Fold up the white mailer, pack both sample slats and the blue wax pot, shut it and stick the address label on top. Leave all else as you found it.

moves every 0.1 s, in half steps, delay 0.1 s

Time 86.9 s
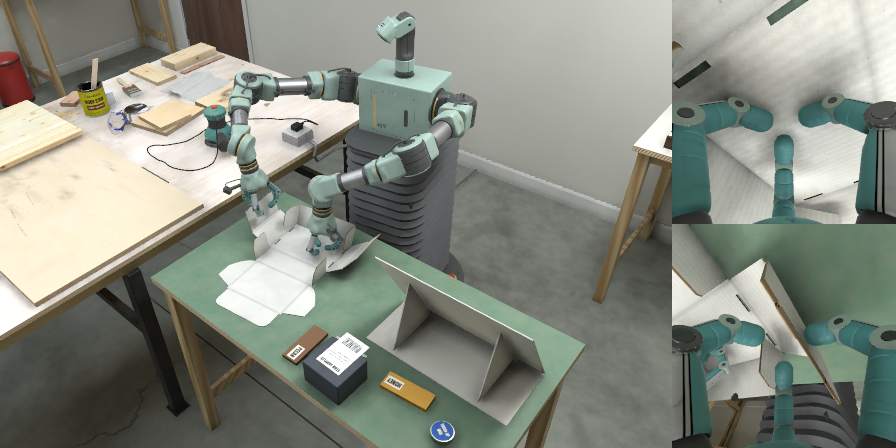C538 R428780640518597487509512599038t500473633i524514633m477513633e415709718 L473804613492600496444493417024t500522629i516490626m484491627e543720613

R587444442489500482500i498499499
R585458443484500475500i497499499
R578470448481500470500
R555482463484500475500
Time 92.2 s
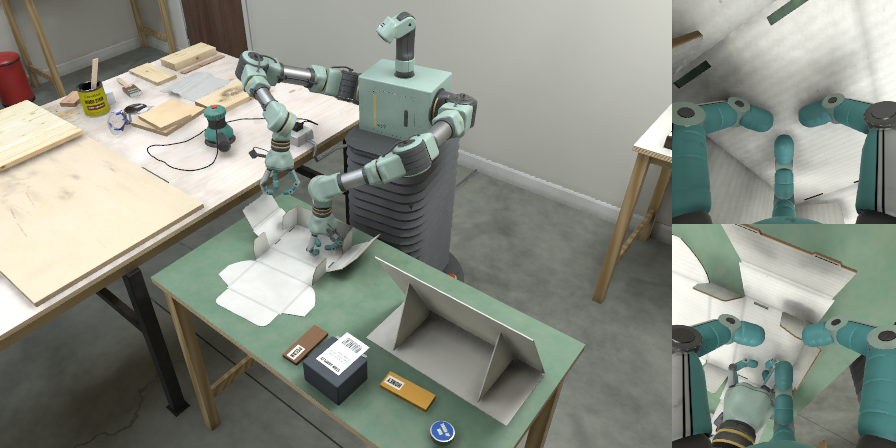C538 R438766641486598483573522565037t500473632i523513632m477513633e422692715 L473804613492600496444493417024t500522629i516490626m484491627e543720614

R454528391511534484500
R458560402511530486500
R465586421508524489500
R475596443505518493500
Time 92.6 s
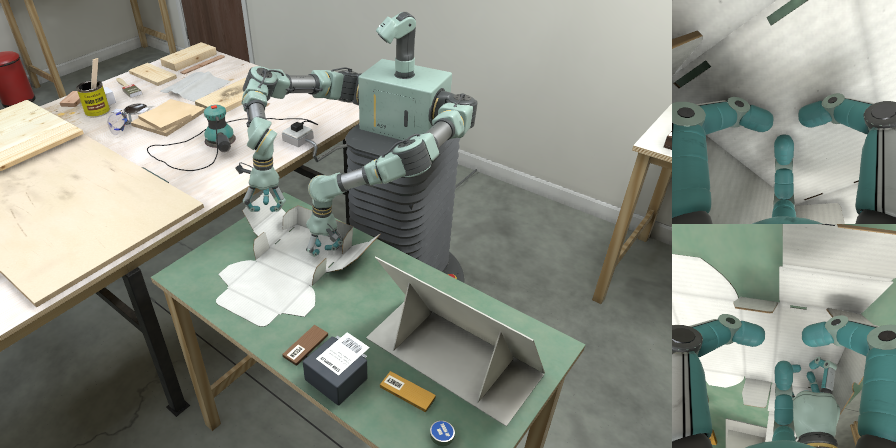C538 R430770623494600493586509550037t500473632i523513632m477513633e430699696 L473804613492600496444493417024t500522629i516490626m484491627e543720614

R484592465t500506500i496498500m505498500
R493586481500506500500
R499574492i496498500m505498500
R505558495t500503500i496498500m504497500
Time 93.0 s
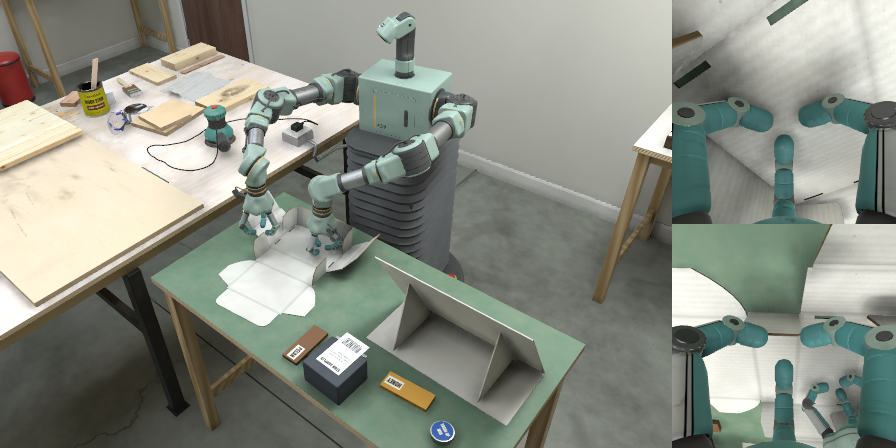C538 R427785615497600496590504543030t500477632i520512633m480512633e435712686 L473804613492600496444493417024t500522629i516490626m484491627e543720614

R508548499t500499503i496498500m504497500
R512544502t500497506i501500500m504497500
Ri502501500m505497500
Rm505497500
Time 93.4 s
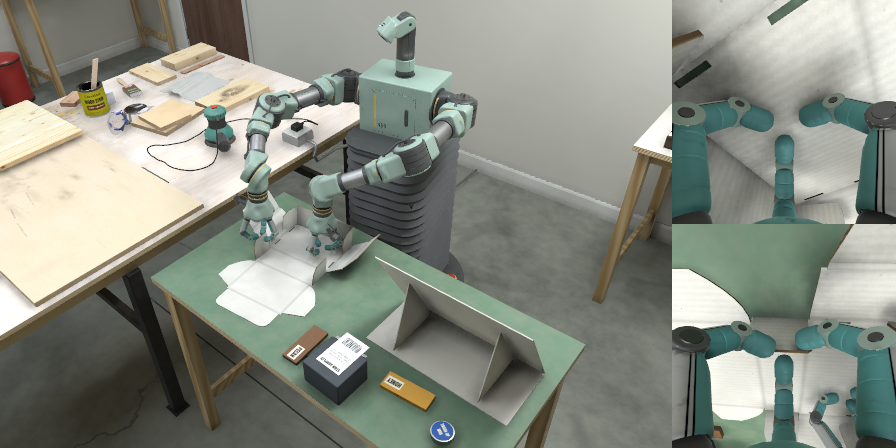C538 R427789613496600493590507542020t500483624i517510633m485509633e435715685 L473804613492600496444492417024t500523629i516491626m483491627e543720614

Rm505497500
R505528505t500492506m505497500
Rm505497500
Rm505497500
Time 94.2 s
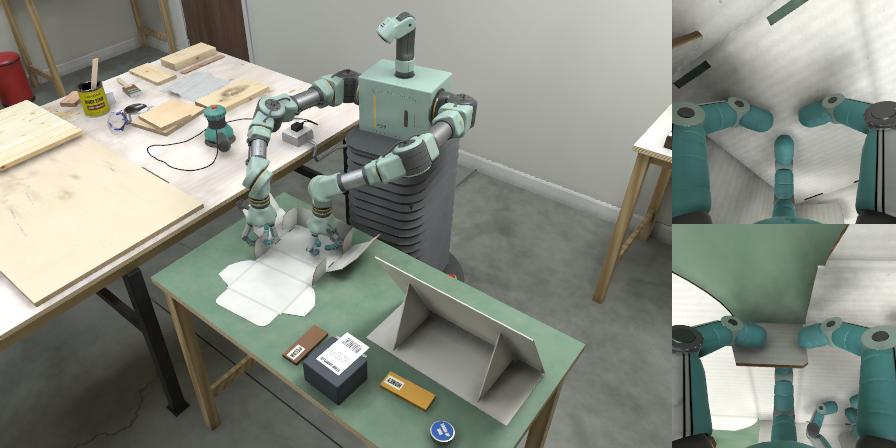C538 R428794614497600496590505543017t500476632i519510632m495503633e435718684 L473804613492600496444493417024t500522629i516490626m483491627e543720614

Rt500517489i479490483
Rt500515490i485496489
Ri489501495
Rm522486475
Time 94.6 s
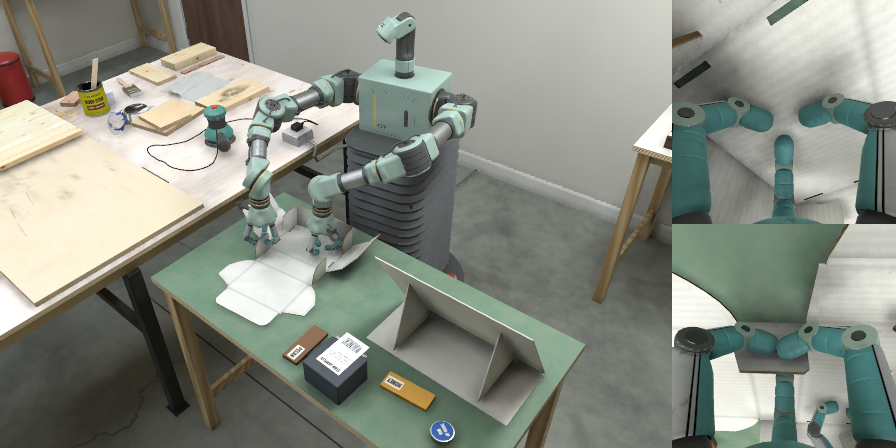C538 R429794613497600495591505542004t500485630i508498624m494505632e435718684 L473804613492600496444493417024t500522629i516490626m483491627e543720614

R502498502500500500500m523485473
R504498503500504502500
R510498504499508504500
R515496507501516506500i489502495
R519494507501522508500
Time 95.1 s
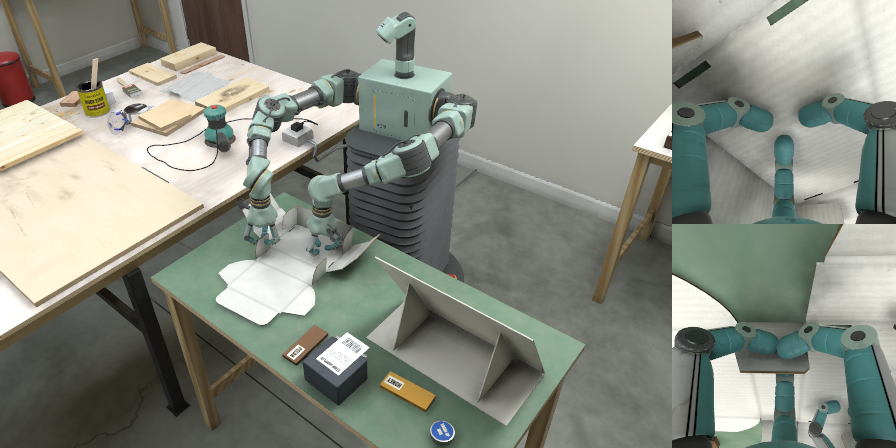C538 R429794613496600495591506540004t500486630i508498624m494505632e435717685 L473804613492600496444493417024t500522629i516490626m483490627e543719613

R523496508498528510500
R525498508496534510500i489503496m523485472
R529498509495540507500
R533502512491544507500
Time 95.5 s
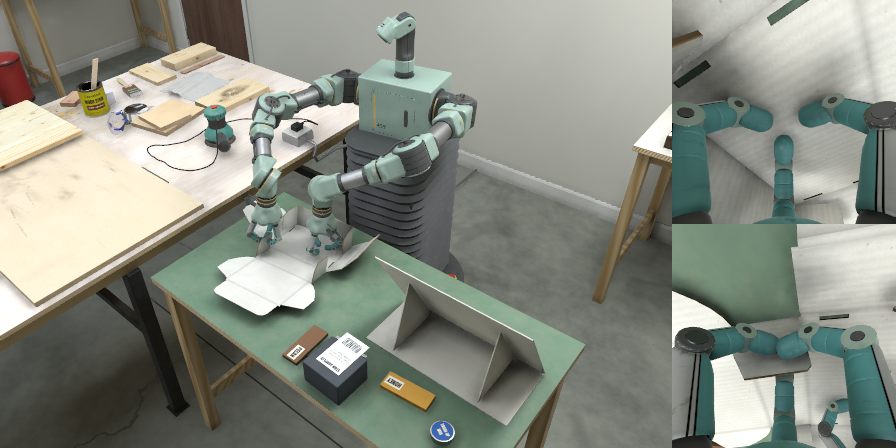C538 R431793614490599495596511526003t500486629i507498624m494504632e435715685 L473804613492600497444493417024t500522629i516490626m484490627e543719613

R536504514489546504500e497490504
R538508515485544506500t500511492i490505497m522484471e494488509
R541514519483542503500
R543522524481534505500
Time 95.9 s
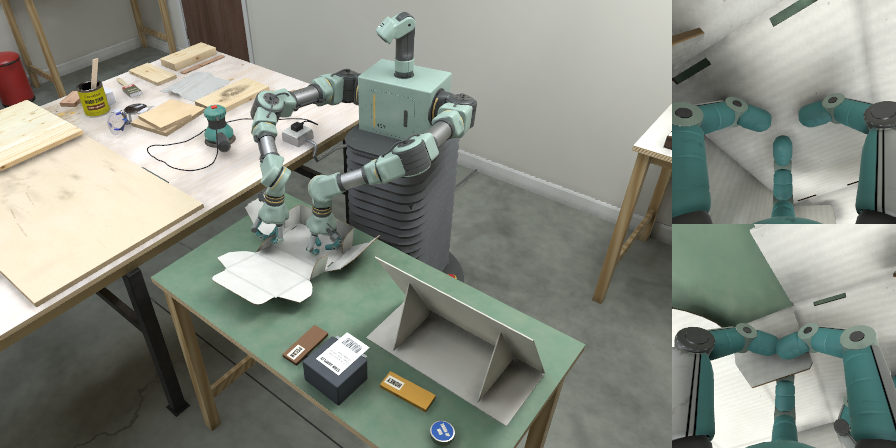C538 R434794616485599493599516502002t500486629i507498624m495504633e434712686 L473804614492600497444493417026t500523629i517489626m483489628e543719613

R540528527483522505500i491505498m522483469
R534532526485510506500t500510495i491500495m522484469
R530536525489502504500
R525534522493500503500m523486474
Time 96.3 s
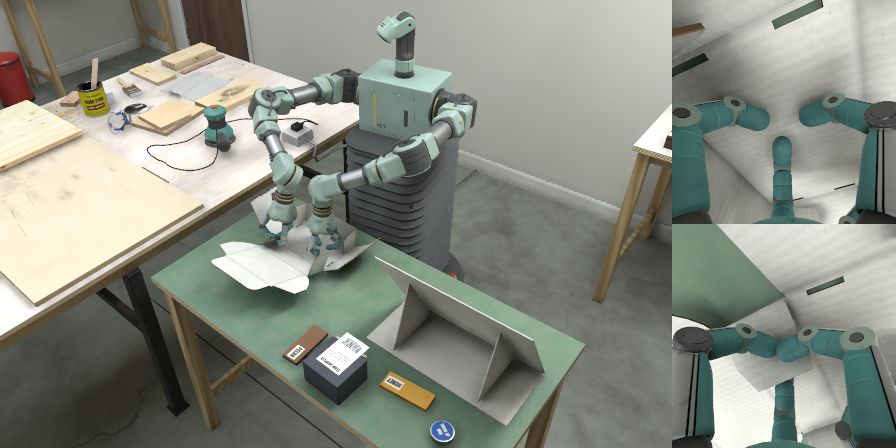C538 R439797619478596484596519481002t500486626i505499623m494504634e432712689 L473804614492600497444493417028t500523629i518488626m483488628e543719613

R519528518
Rt500513497i491497497m527486471
hold
hold
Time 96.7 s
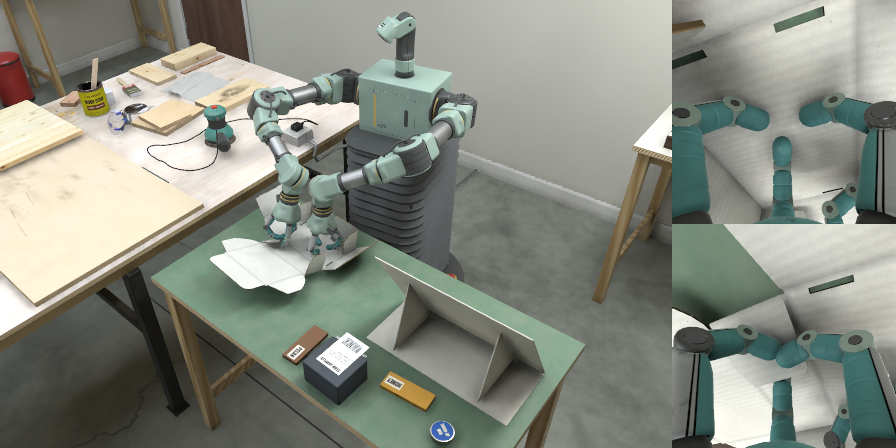C538 R441800620476595481596521480000t500488624i502501620m492502635e431713690 L473804614492600497444493417028t500523629i518488626m482488628e543719613

R509512508500498498500t500512498i493496498m528486469
hold
hold
R507504509505506495500t500512497i492495497m529485468 L500526498
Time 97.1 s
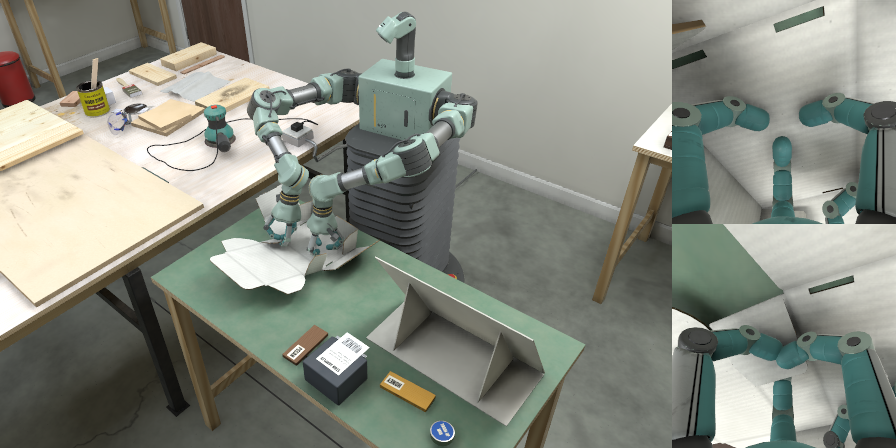C538 R441799620476595481596520481000t500489625i501501621m492503636e431713690 L473804614492600497444493417028t500523630i518488626m482488628e543719613

R504496511510514490500 L500528498
R500490512515520486500 L500530500
R496486511515522486500 L500532500
R494484511515522486500t500513495i491494495m530484466
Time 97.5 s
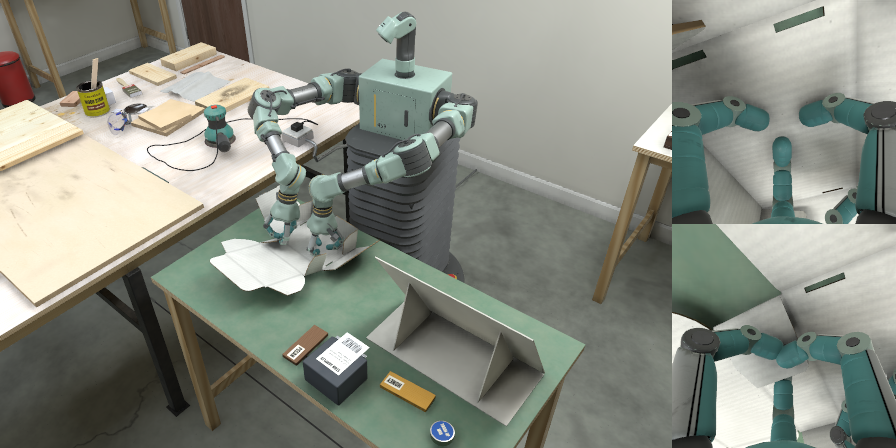C538 R441798621480597487595517475000t500490626i500502622m492504637e431712690 L473804614492600497444493417028t500523629i518488626m482488628e543720613

R492482511514520488500t500513494m530483465 L502534498
R492482511514510490500t500513493 L502536498
R492484511511496494500t500513491i491494493 L502538498
R492488511511480498500i491494493 L502540498
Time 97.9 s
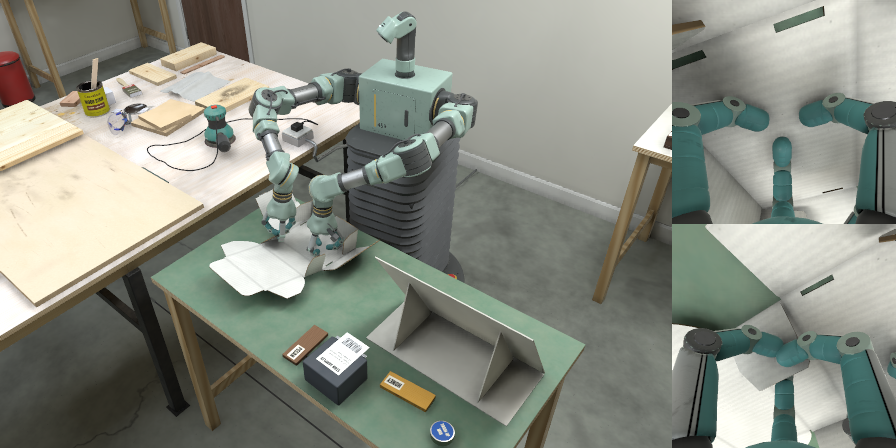C538 R439795623485599497594513467000t500490629i501501623m492505638e432712689 L473804614492600497444493417028t500523629i518488626m482488628e543720614

R492490513508470499500m530482463 L502542500m496500504
R494494509506476501500 Lt500502503i503500506m497500504
R497496506504486501500 Lt500501503i502501506m498501504
Li501501506m499501504
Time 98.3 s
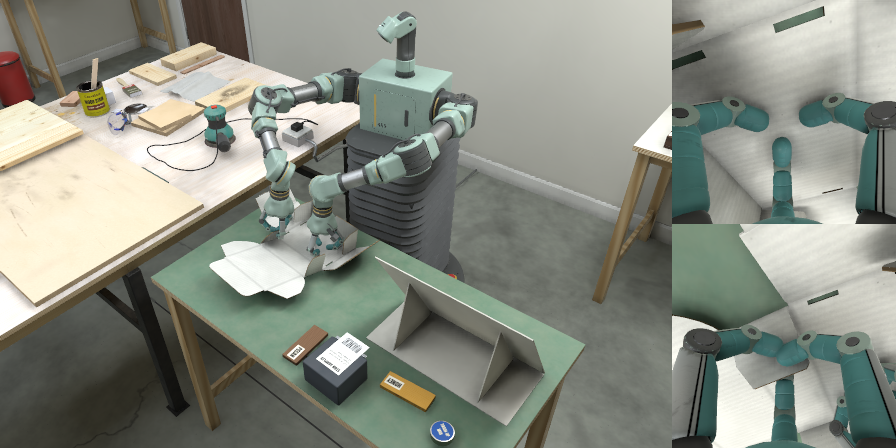C538 R438794625486599498597513481000t500490629i501501623m492506638e432711690 L473804614492600497444493417029t500523629i518488625m482487627e543720614

Rm530482464 Lm499502504
Rt500510494i494496497m526484471
R500500500500500500500t500506497i499499501m522486478 L500500500
Rt500503499i503501504m517489484
Rt500499501i508505507m512492490 Li501501505
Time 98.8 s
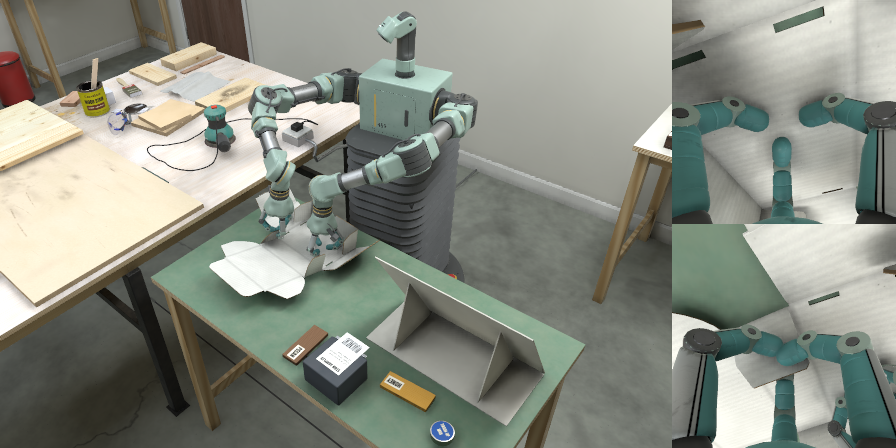C538 R438793625486599498598513482000t500490630i501501624m492506638e432710690 L473804614492600497444493417028t500523629i518488626m482488628e543720614

Rt500498501i509506508m509493492 Lt500500501
R503496505
Ri507505507 Lt500501501i503500503m498499502
Rt500501500i504505505m510493491 Lt500502501m497499502
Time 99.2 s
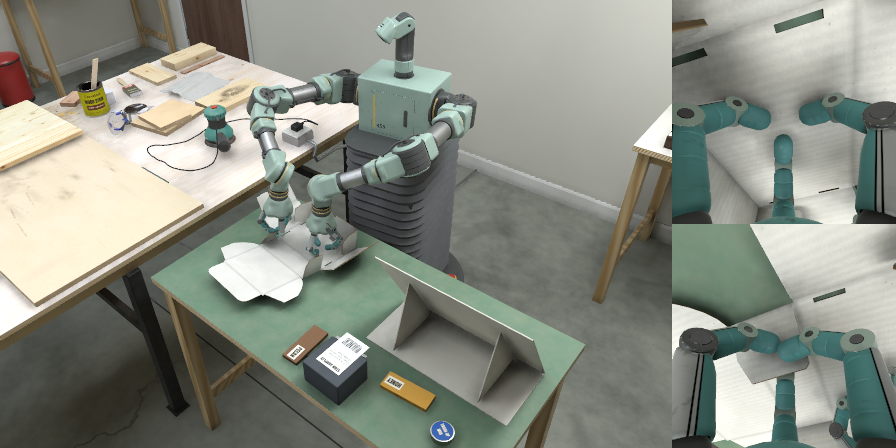C538 R438794624486599498598513482003t500487631i506501626m493506638e431710690 L472803614492600497444493417027t500523631i517489628m482489630e543719613

Rt500508495i493500498m519488481 Li504499503
Rt500515489i485496490m526484469 Lm496498502
Rt500516487i482494486m528483464 Lt500502501i505499504
Rt500517488i482494487m529482465
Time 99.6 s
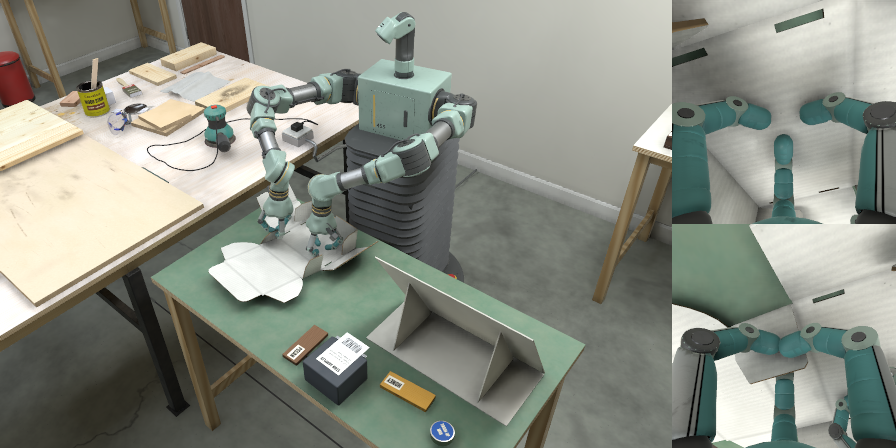C538 R438794625486599499598513482002t500488631i508500627m494504637e431710690 L473803614492600497444493417027t500524631i517489629m482489630e543719614

hold
R504496501500500498500 L504502501i505498504m496498502
R502496502499502492500 L506490501500504500500t500504502i507497506m494497504
R497496506498504487500 L508478503500508500500t500508505i512494508m490494507
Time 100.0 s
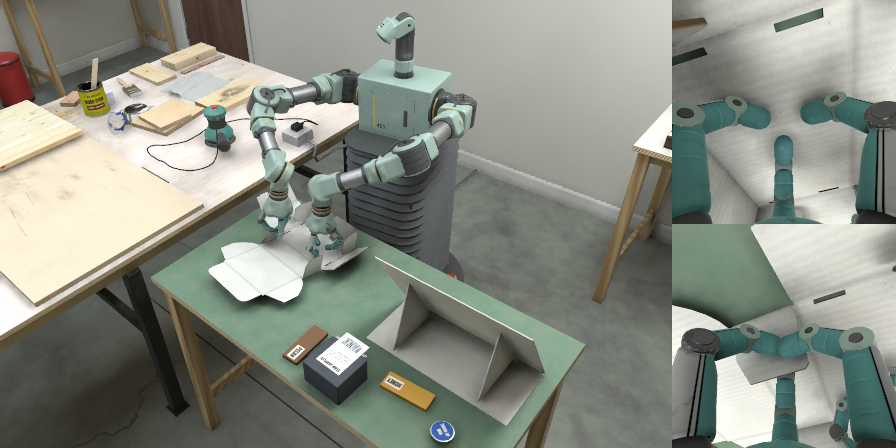C538 R437794625486599499597513482001t500489630i507499627m495505637e431710690 L472803614492600497444493417029t500524632i517489629m481489630e543719614

R497496508498498487500 L511472506500516502500t500511506i514493509m488494508
R496496510499490494500m527480465 L514474511500522502500i512494507
R497496508500482498500i482494486 L516480511500526502500i508496504m495497503
R497496508500480500500m525480466 L518484511500526500500i503499501
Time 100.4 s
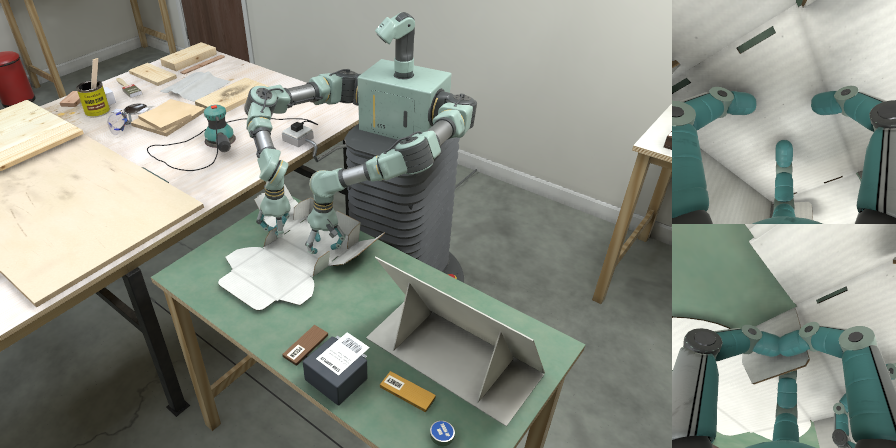C538 R437793625493600498598507484000t500490630i507499628m497506636e429711692 L474800615492600497437492423056t500536638i532482639m469482639e545716613

R495496507502478500500i482495485 L516488511502524500500
R495494507502476500500 L512496510502520500500i499500500
R494494509502474500500m525479467 L509508508502514500500i499500500
R496494510502476500500 L506520503t500501501
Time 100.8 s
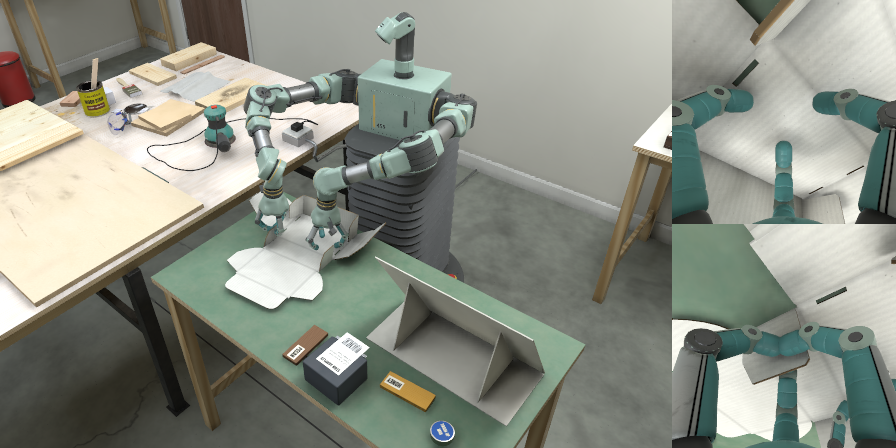C538 R436793626493600498600507495000t500490630i507499628m497506636e428711694 L476798616491600499428493431059t500536638i533481639m468481639e547714612

L506528501
R501496504500492500500 L504530501
R502496502500496500500 L502530502
L502532502500500502500
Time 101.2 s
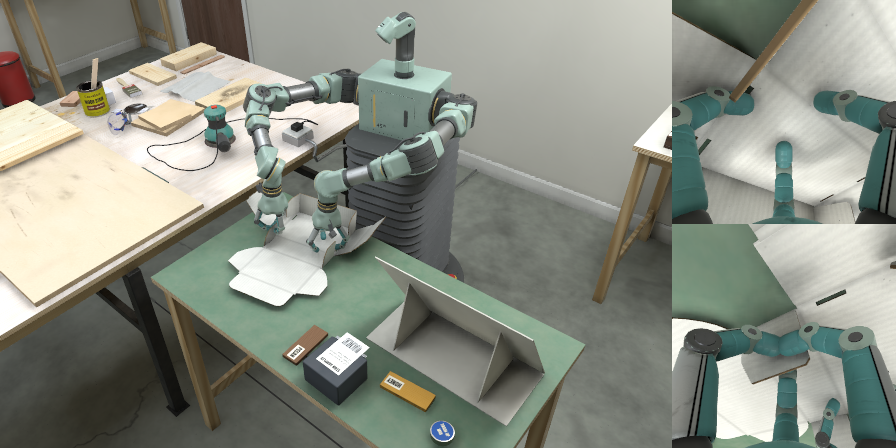C538 R435793628493600498600507505000t500490630i507499628m497506636e428710695 L477801616491600499426493433058t500537639i532481636m468481639e547716611

Li502500504
L502530502
R502496498t500515488m524478467 Lt500501500i502500505
Li502501506
Lm500500502
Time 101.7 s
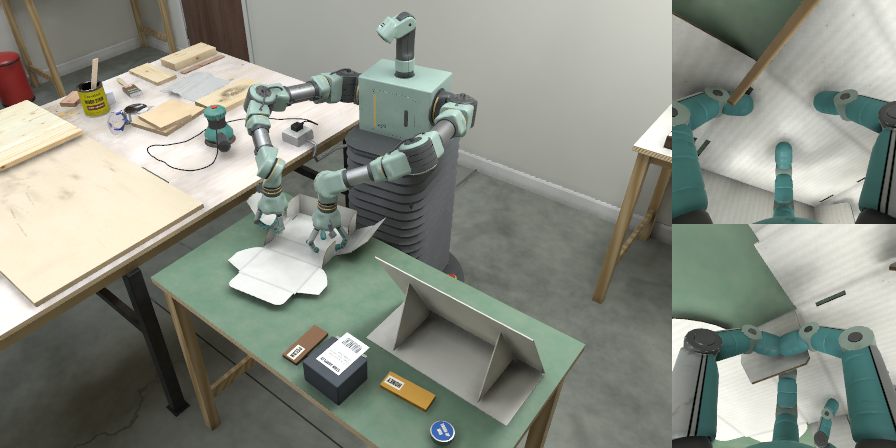C538 R435793628493600498600507506000t500490630i507499628m497506636e428711695 L477801616491600499426493433059t500537639i532481636m468481638e547717611

Li503501507
Li503500508
Lm499500503
L499514504i504500508
L497490504
R501496494500500500500 L497476506499498504500i505499507
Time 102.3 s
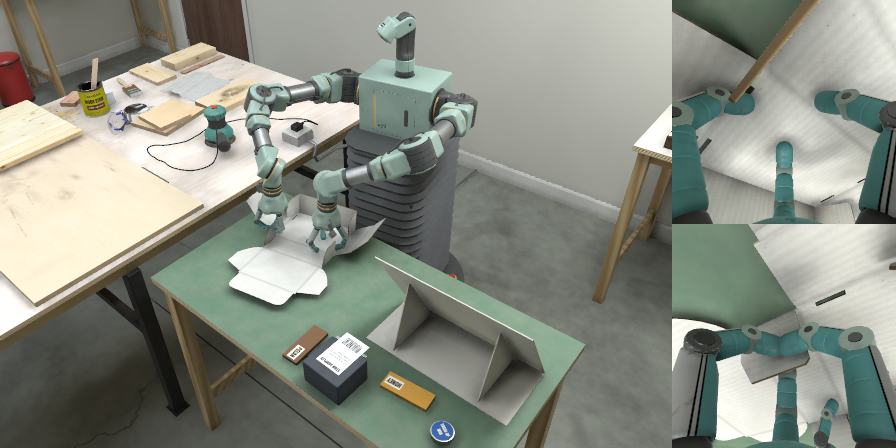C538 R435793628493600498600507506000t500490630i507499628m497506636e428711694 L477801616492600499426494433058t500538639i531482637m467482639e547716612

R500496490500502500500 L497470504499494504500i505499506m500499500
R501496484t500516487m524477467 L502474502499490504500i504500502m501500498
R502496478500504500500 L504480501500486502500i499501497
R502496474500506502500 L506490501500484502500i497501495
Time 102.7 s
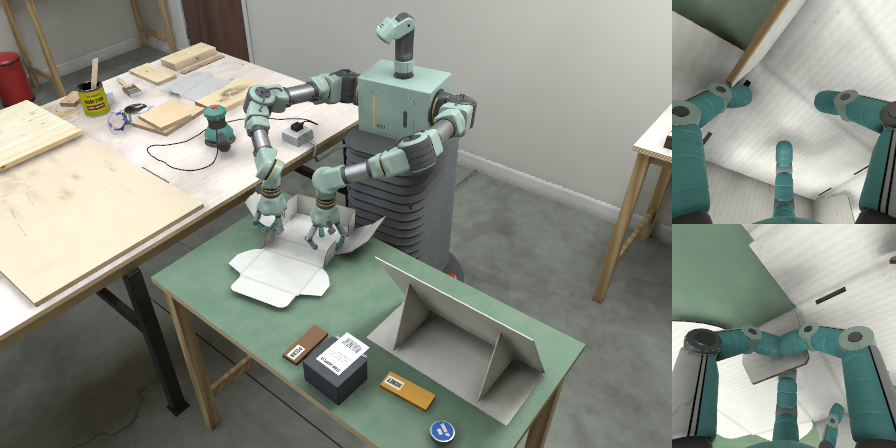C538 R434793626493600498600507505000t500490630i507499628m497506636e428710694 L476797616492600499428493431062t500538639i536481645m467481640e547714612

R499498469 L504494499500482502500i497500495
R499498469500506500500m523477468 L505498497500482502500
R499498469500506500500 L505498497500482500500
R499498471500508500500 L504500499500482500500
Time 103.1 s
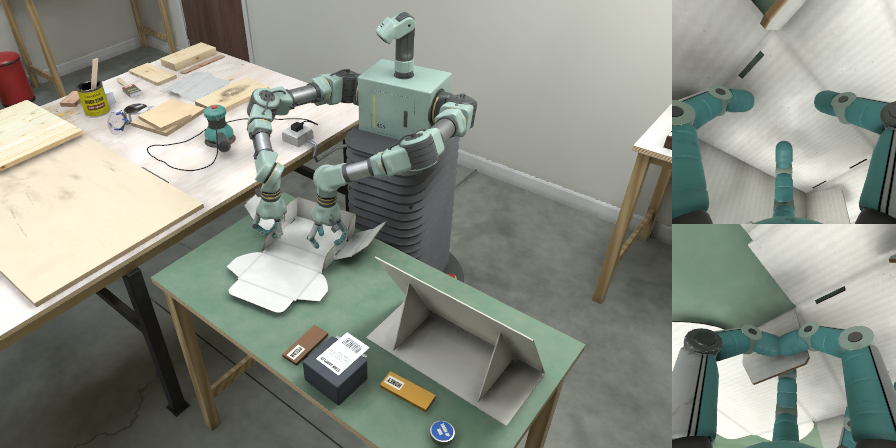C538 R434793621493600498600507502000t500490630i507499628m497506636e432712689 L476796616491600498435492425059t500538639i533481639m468481639e548713612

R499498471 L504500499500484500500
R500498478500506502500 L504508501500486500500
R500496486 L504518501
Rt500515489m524478467 L504530501
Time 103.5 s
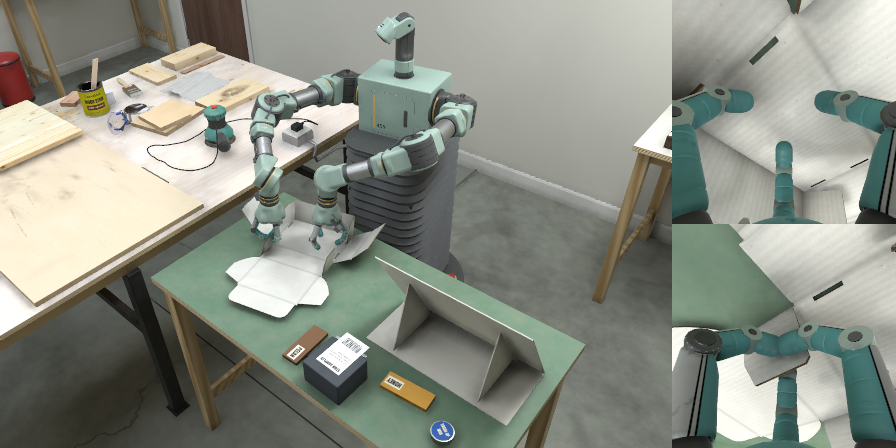C538 R434793615493600498600507499000t500491630i508498628m497506636e436714685 L477797615491600497442492419060t500538639i533481639m468481639e548713611

Rm523477468 L502534500
Rt500515488 L502536502
L502538502
L502540502i500500503
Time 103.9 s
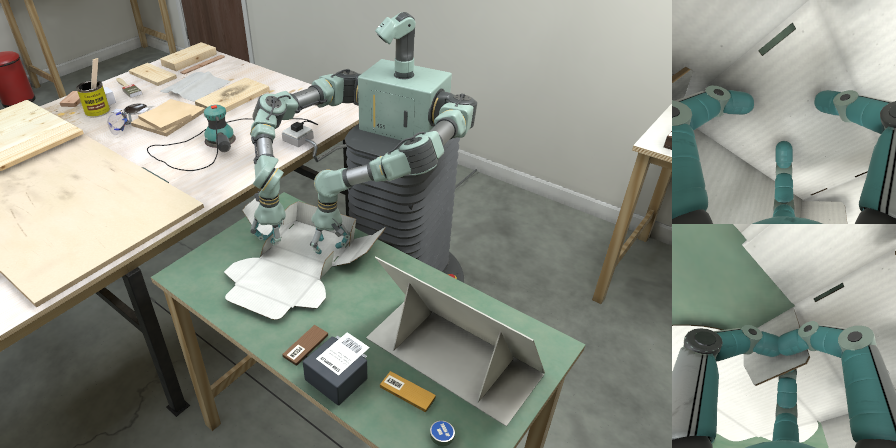C538 R434793615492600498600508498000t500490630i508498628m497506636e436714684 L477801615492600497444493418059t500538639i532481637m468481639e547716611

R500496498 L500540500
L500538500500500502500i500499506m500499503
Lt500499500i500499507
Li500499508m500499504
